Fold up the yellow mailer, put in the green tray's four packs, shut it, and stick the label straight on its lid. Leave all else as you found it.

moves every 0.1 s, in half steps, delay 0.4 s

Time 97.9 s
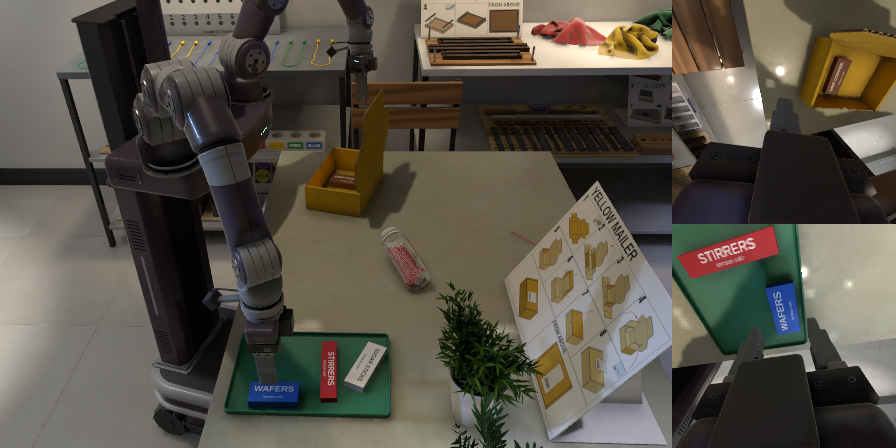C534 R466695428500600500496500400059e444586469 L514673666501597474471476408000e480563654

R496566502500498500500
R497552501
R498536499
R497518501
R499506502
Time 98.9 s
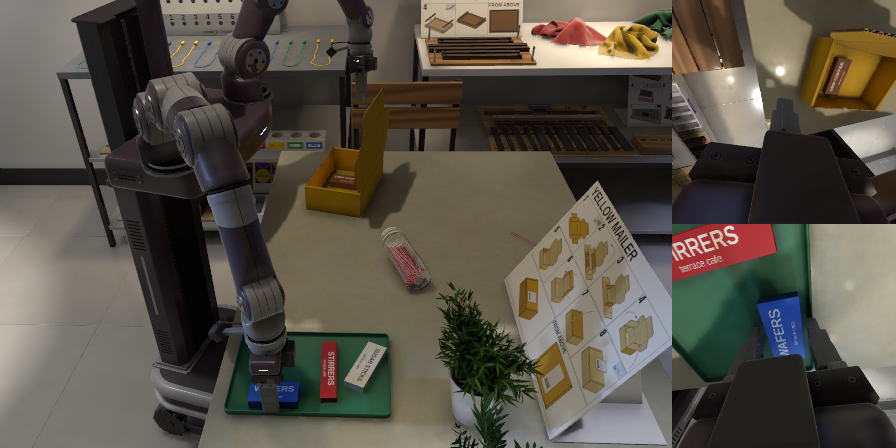C534 R465713428500600500497500400059e446600464 L514673667501597474471476408000e480563654

R498504503503500499490
hold
hold
hold
hold
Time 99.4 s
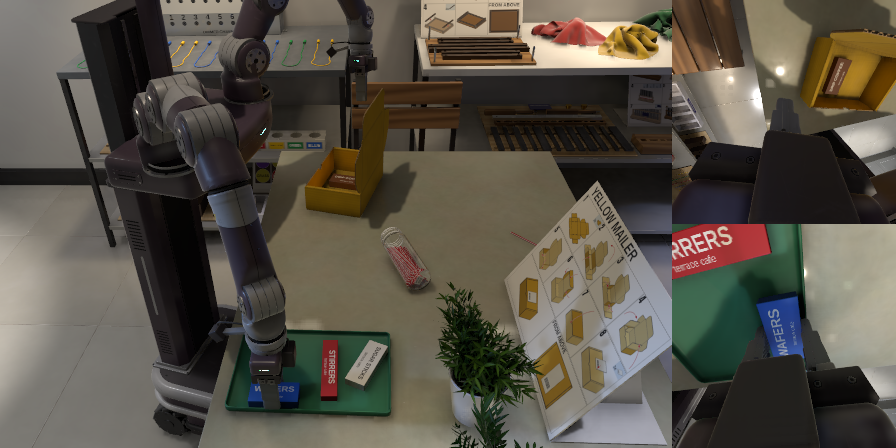C534 R465713427500600499497499400043e446600464 L514673667501597474471476408000e480563654

R498464503
R497424505
R499396513500500500500
R500392531
R504418566
R510454600
R513480618502502501500
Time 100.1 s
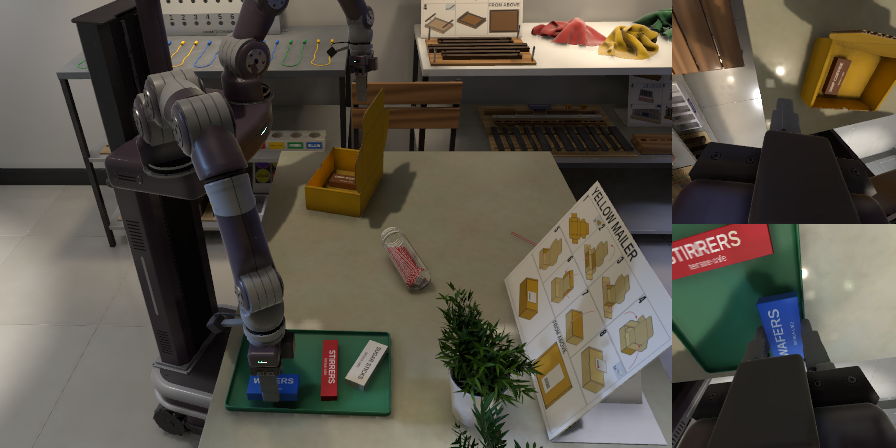C534 R465706428500600500497500400043e445593466 L515673666500597475471476408000e480563654

R512494622502504501500
R511498624503506499500
R510498623503508499500
R509498625504508500500
R511500624504508500500
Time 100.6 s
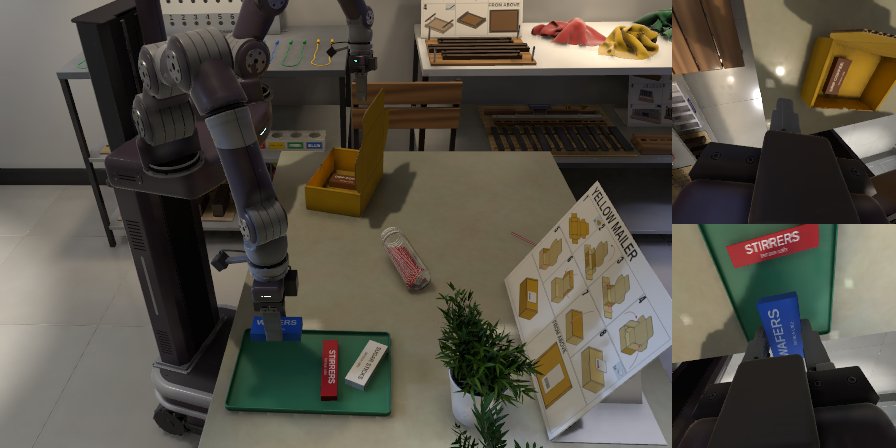C534 R468688448500600499496499400043e445573481 L514673666501597475471476408000e480563654

R512500622503508499500
R511500624503506499500
R510500623503506499500
R511498621503508499500
R511498624503508499500
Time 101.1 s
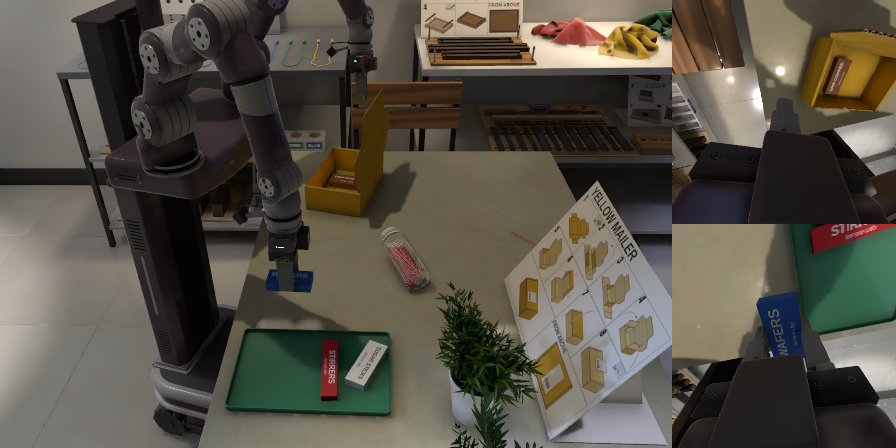C534 R472688481500600499489499401043e451566498 L514673667501597475471476408000e480563654

R511500624503508499500
R510500623503508499500
R511500621503506499500
R513498620504508500500
R518498621504508500500
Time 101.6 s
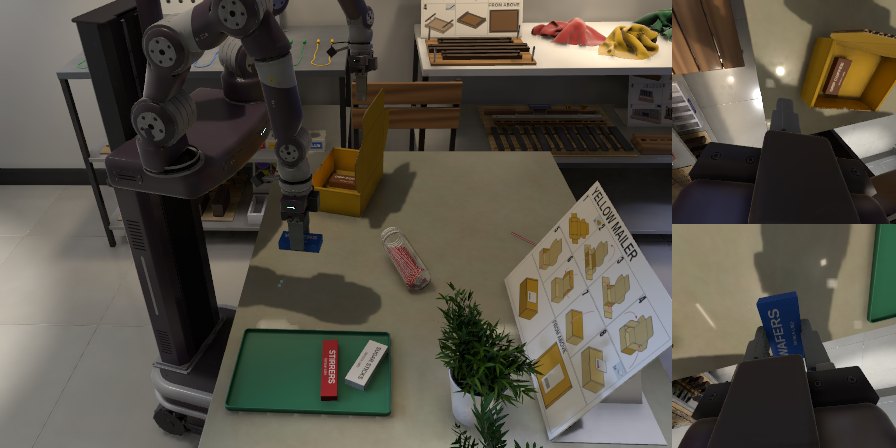C534 R476689515500600499482499402043e458564520 L514673667501597475471476408000e480563654

R525498621503508499500
R531496619503508499500
R534494617504506500500
R537494616504504500500
R540496615
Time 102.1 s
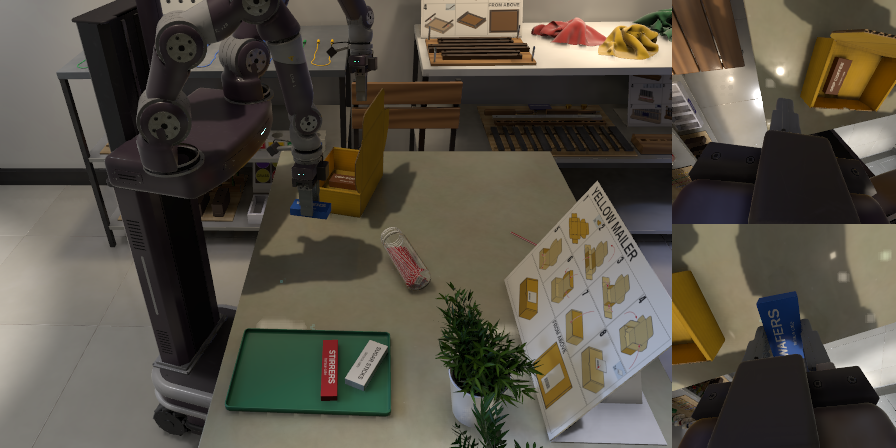C534 R481689549500600499475499403043e459566544 L514673667501597475471476408000e480563654

R538502614
R534524605
R529552588
R518580551
R507594519
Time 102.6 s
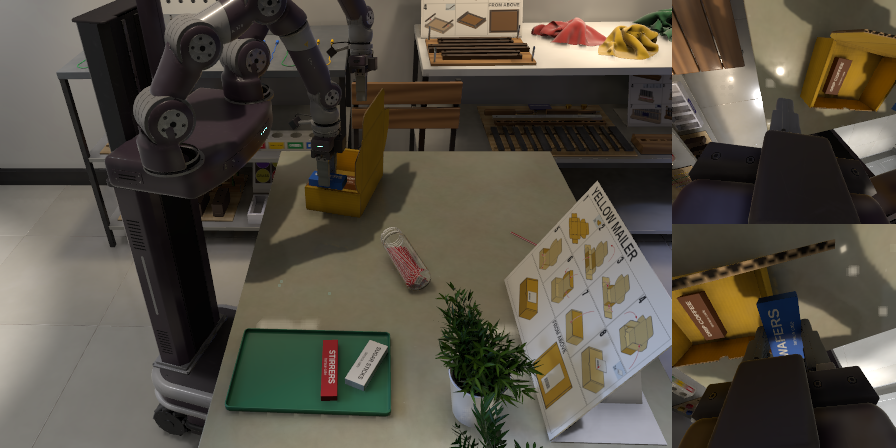C534 R492688581500600499470499405043e460572562 L514673667501597475471476408000e480563654

R502580504
R498558499501502498500
R497528498
R498506499
hold
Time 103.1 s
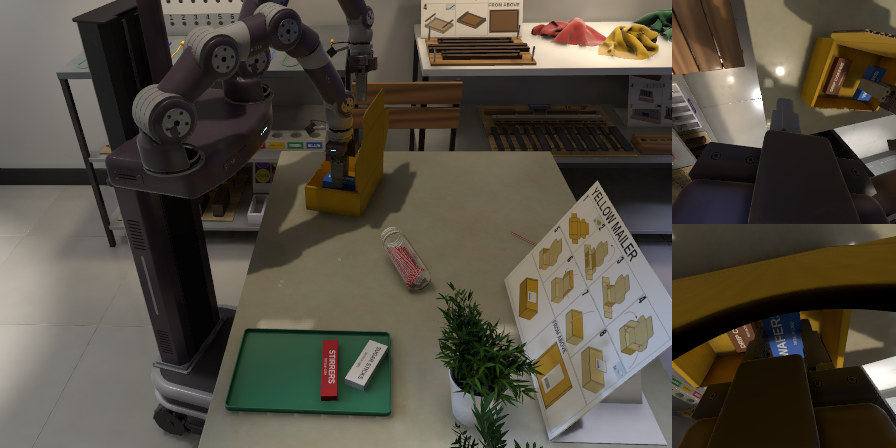C534 R499705600499600499470499405043e466592575 L515673667501597474471476408000e480563654

hold
R498498499500500500513
hold
hold
hold
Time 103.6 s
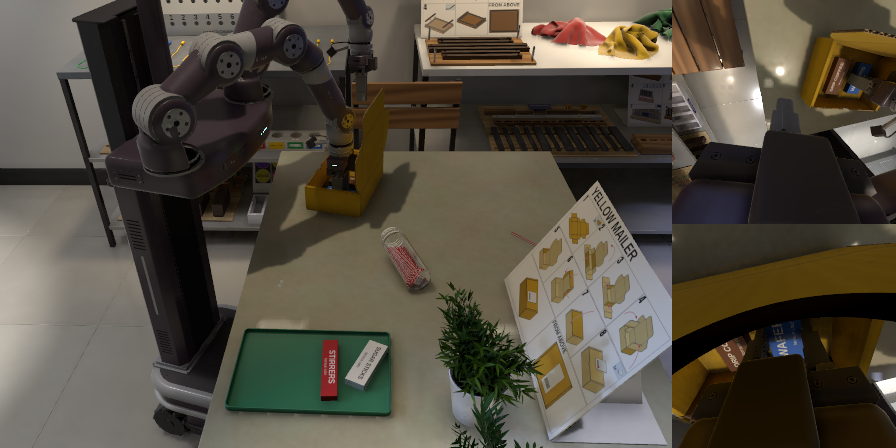C534 R499713600500600500469500405043e467598576 L514673667501597474471476408000e480563654

hold
R498492499
R497482498
R491452499
R484422500
R477406484
R469406458
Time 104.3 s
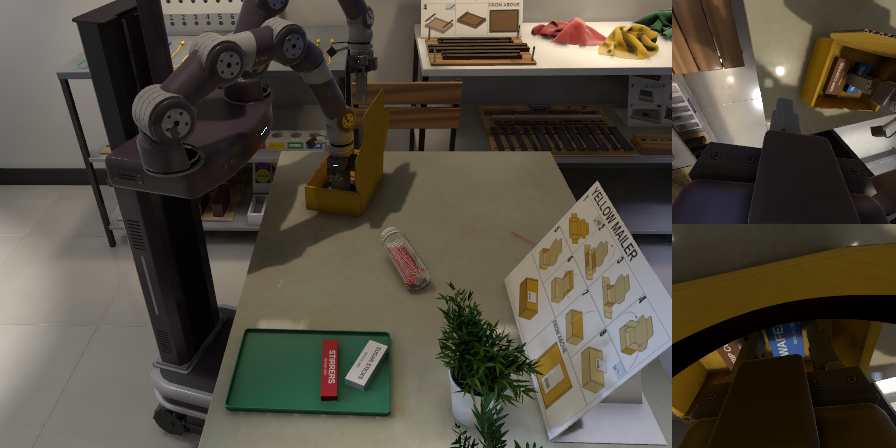C534 R499713600500600500469500405056e467598576 L514673667501597474471476408000e480563654

R465436423
R463470396
R464490382
R463498379499498502500e505466442 Le500502500
R465500380497486501500
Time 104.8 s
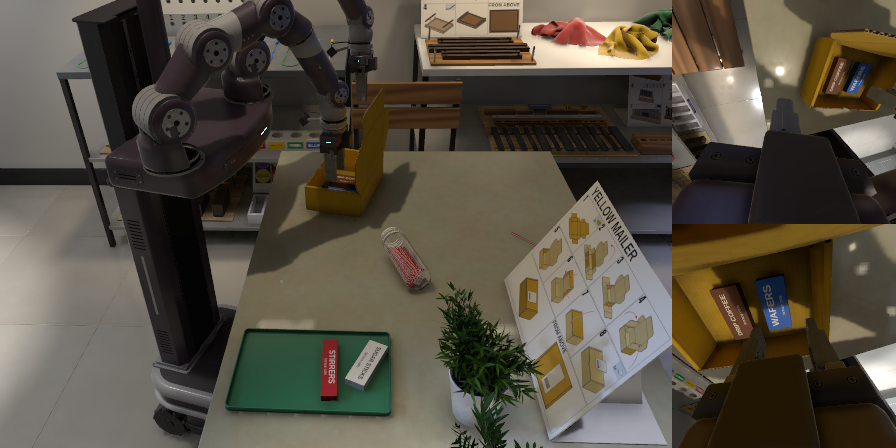C534 R494693596501600500469501405056e461579570 L514673667500597474471476408000e480563654

R468500380497476501497
R479500377497468501500
R493502376497464501500
R508504379497464501500
R522506380498464499500
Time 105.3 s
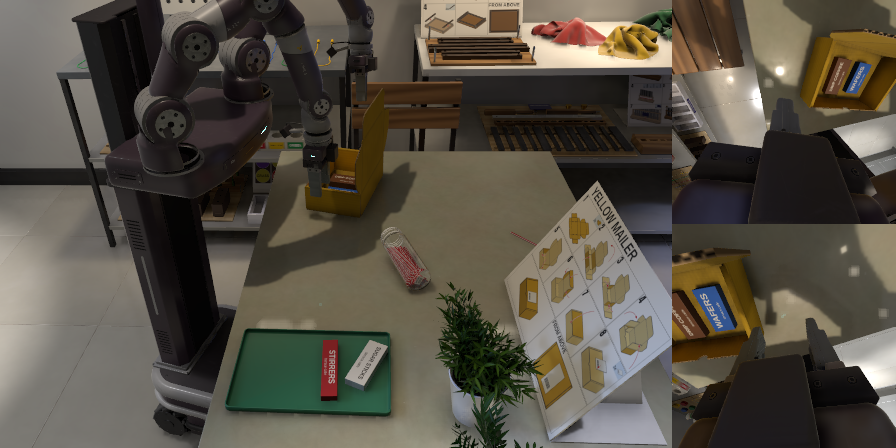C534 R485689565500600501474501404056e459568553 L514673667500597474471475408000e480563654

R529506379498462499500
R530506378497462501500
R529506379496462500500
R529506379497462498500
R530506378497464498500
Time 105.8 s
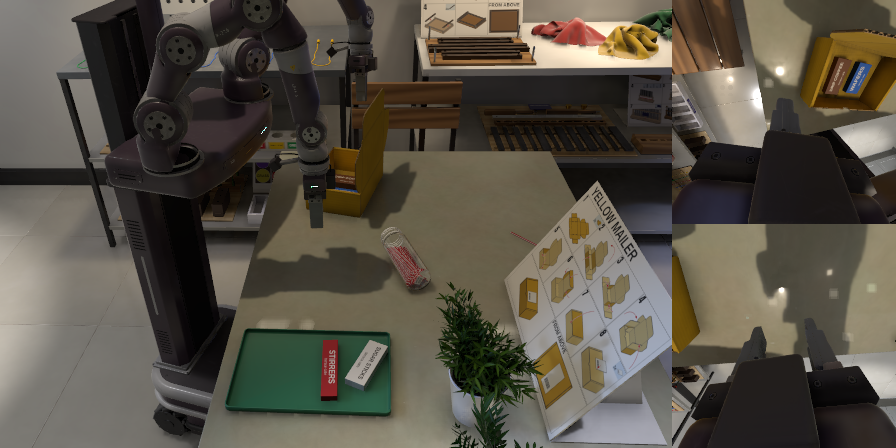C534 R485690532500600501506501400053e463567531 L514673667500597474471476408000e480563654

R531506380498464499500
R532506379498462499500
R530508378496462500500
R529508379496462500500
R531506380498464499500
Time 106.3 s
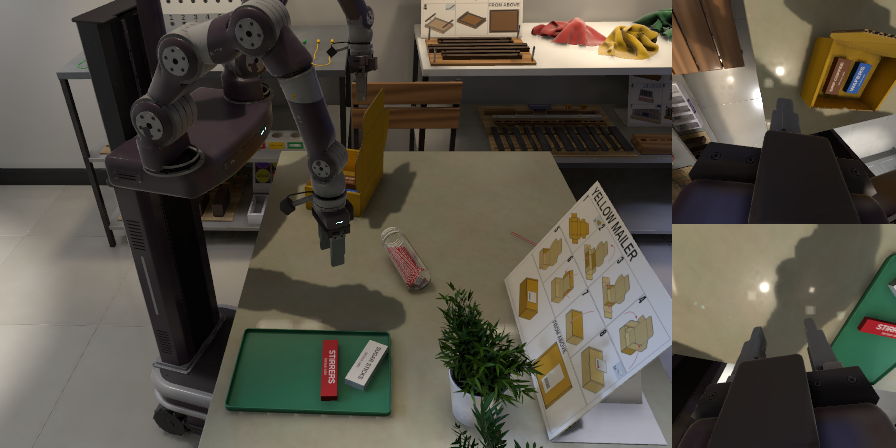C534 R494692499500600501541501409053e465572509 L514673667501597474471476408000e480563654

R531506380498464499500
R530506385497462498500
R525504401497462498500
R518504424498464499500
R509502459498478499500
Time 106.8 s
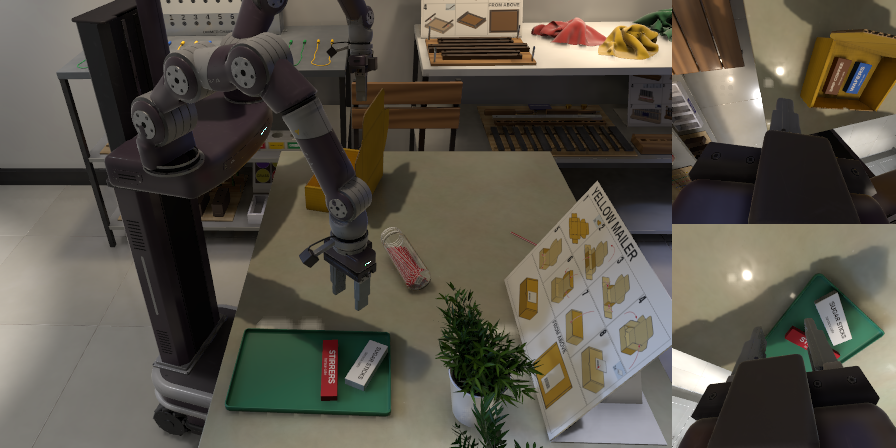C534 R503694466499600501571501429053e466583491 L514673667501597474471476408000e480563654

R502500485
hold
hold
R496526507
R495554511501502498500
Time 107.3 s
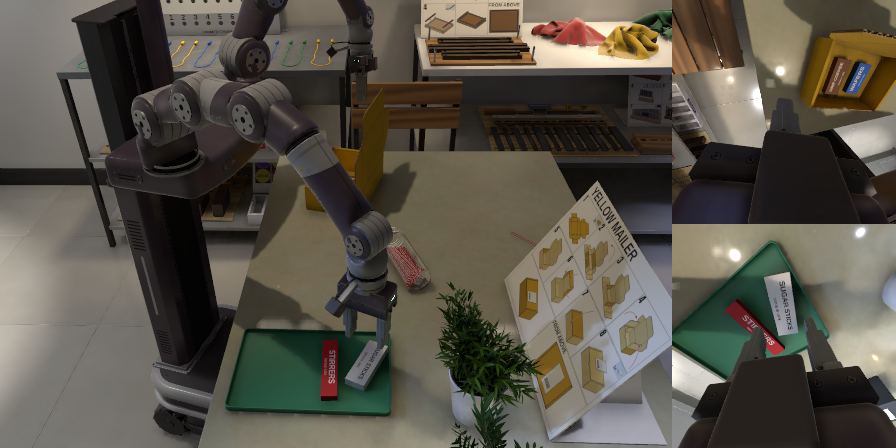C534 R509695443499600501589501454053e467597481 L514673666501597475471476408000e479563654

R497566510
R496566507498502499500
R495554504
R497540501
R498520499
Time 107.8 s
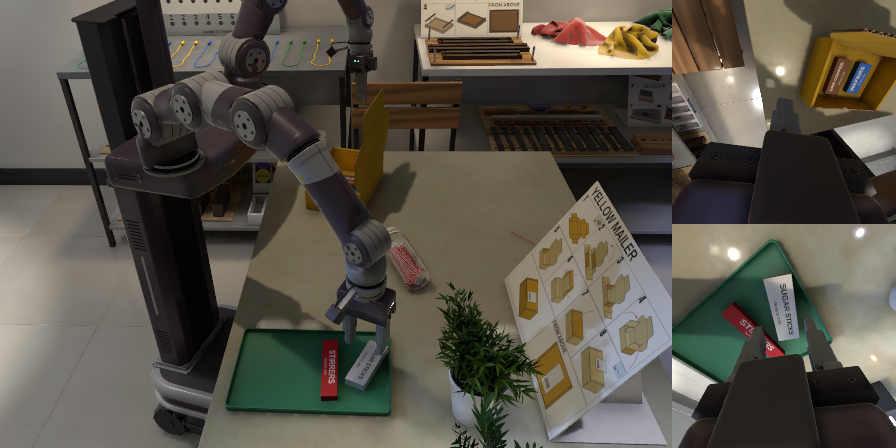C534 R508701444500600501589501454053e467601480 L514673667501597474471476408000e479563654

hold
hold
hold
hold
R499500502500500500460
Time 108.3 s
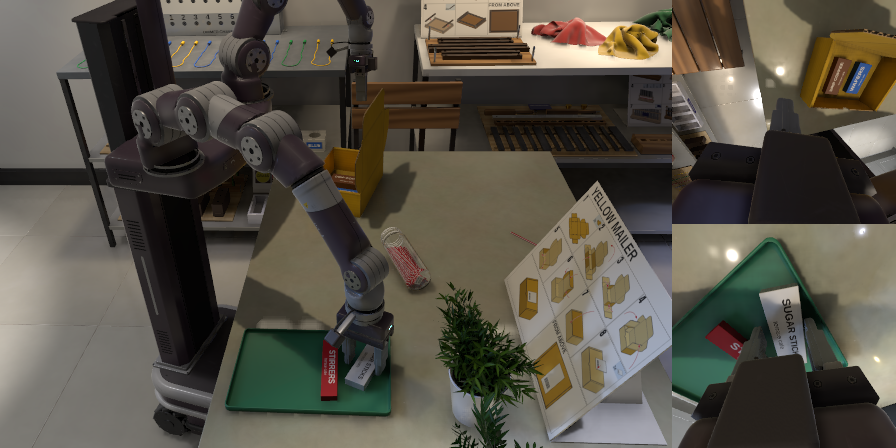C534 R508714445500600500588500453053e469611479 L514673666501597474471476408000e479563654

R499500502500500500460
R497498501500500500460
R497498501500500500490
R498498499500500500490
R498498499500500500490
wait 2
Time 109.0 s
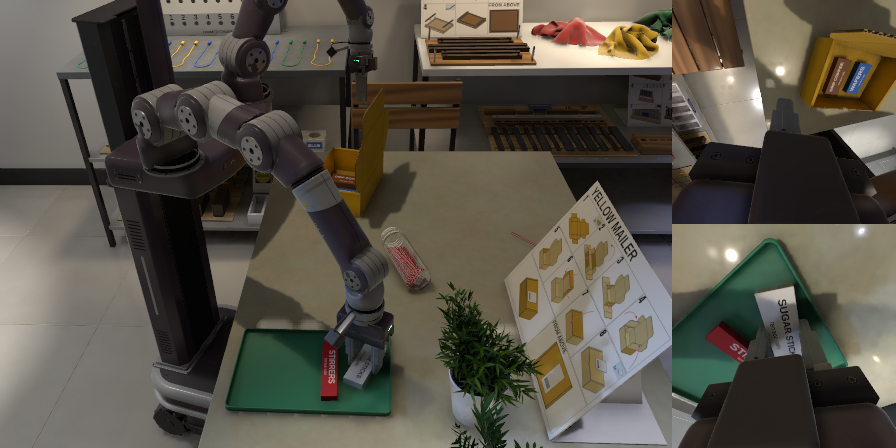C534 R508715445500600500588500453039e469611479 L514673667501597474471476408000e479563654

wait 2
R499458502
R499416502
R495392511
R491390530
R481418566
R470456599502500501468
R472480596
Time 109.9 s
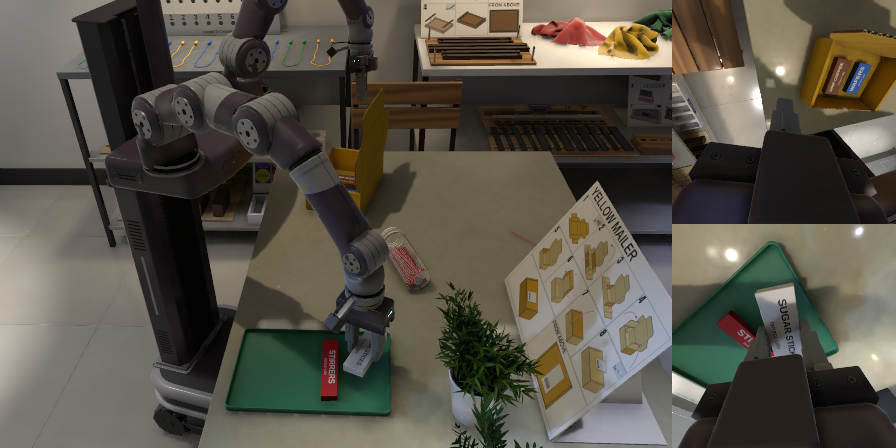C534 R508703446500600499588499453040e468603480 L514673666500597475471476408000e479563654

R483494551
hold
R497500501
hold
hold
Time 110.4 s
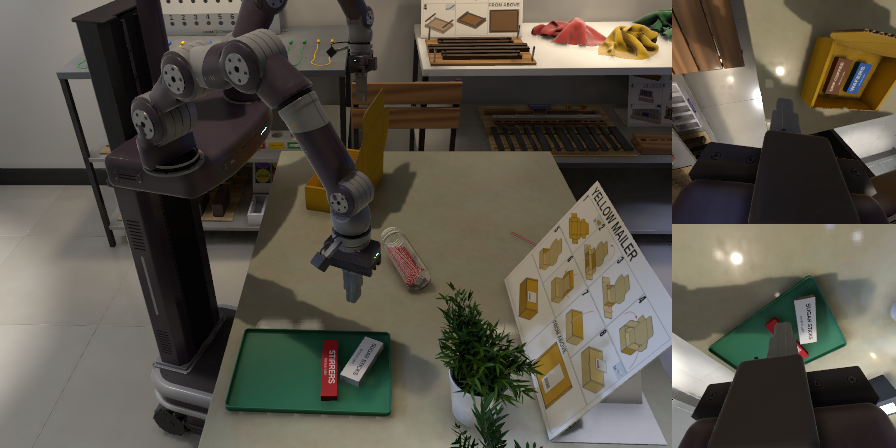C534 R503688465501600499588499453000e464580492 L514673667501597474471476408000e480563654

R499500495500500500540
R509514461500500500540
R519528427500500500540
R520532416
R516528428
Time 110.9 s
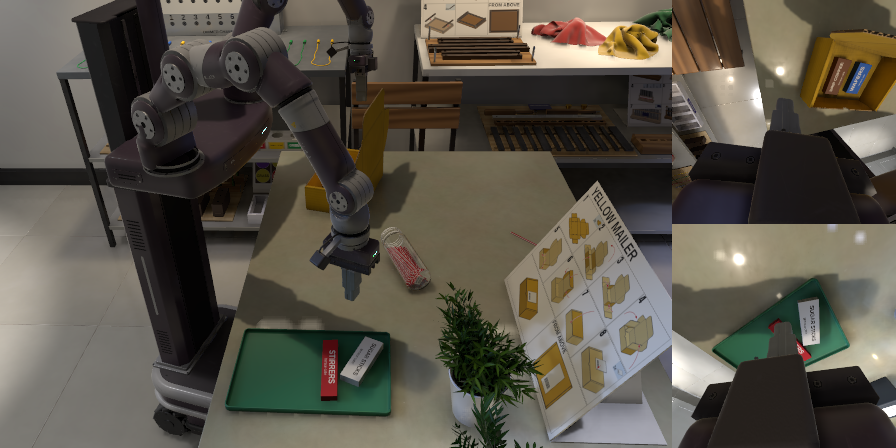C534 R503688465500600500588500453000e464579493 L514673667501597474471476408000e480563654

R507514458
R502502485
hold
R499498502500500500500
hold
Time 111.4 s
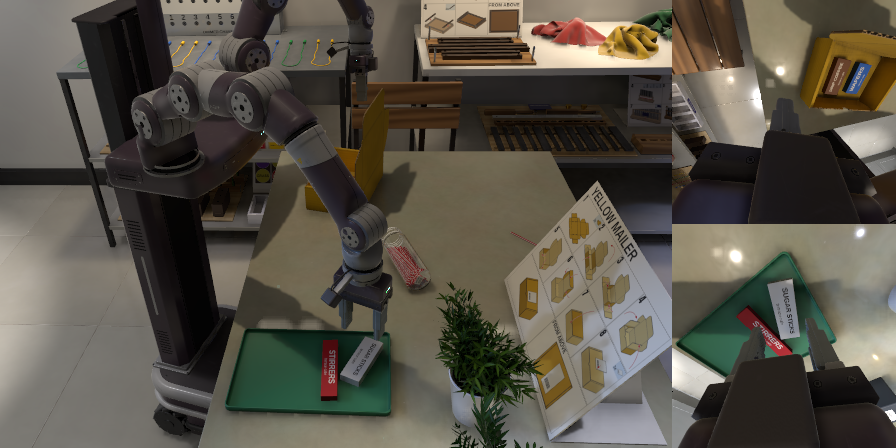C534 R507695448500600500588501453056e466593483 L515673666500597475471476408000e480563654

hold
R497526501
R495554504
R495568504
R496570502
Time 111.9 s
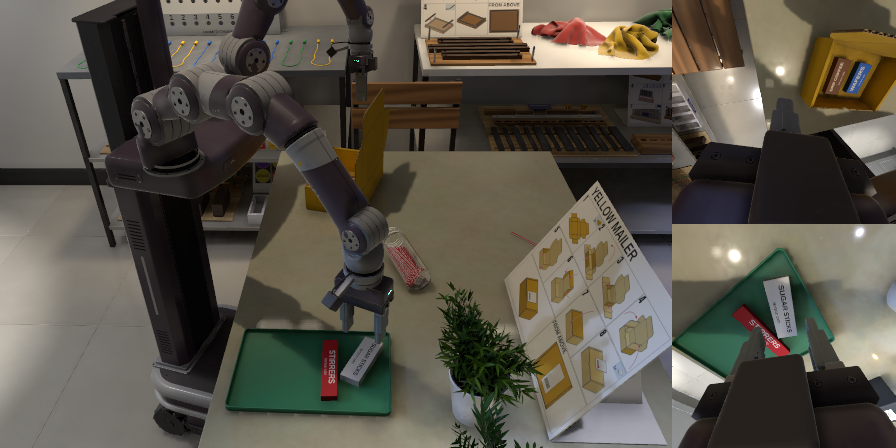C534 R507695447500600500588500453056e466594482 L514673667501597474471476408000e479563654

R497556501
R497540501
R498520499
hold
hold
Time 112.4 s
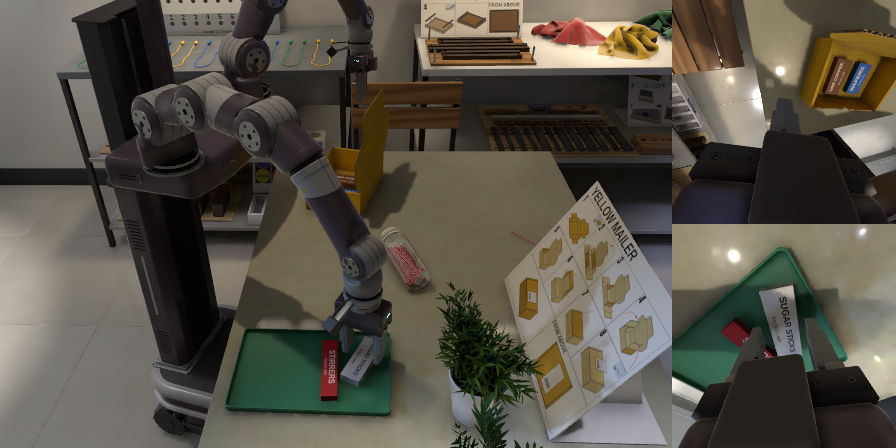C534 R507711448499600501588501453056e468605481 L514673666501597474471476408000e479563654

R497498501500502500460
R497498501500502500460
R497498501500500500461
hold
hold
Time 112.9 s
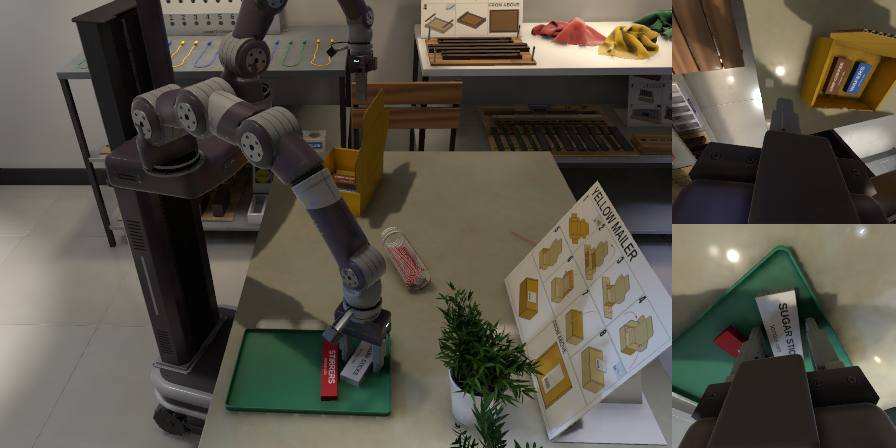C534 R507715448500600500588500453053e469609480 L514673667501597474471476408000e479563654

hold
R500458500
R500418500
R497394510500500500500
R491390527
R481416561
R472454596
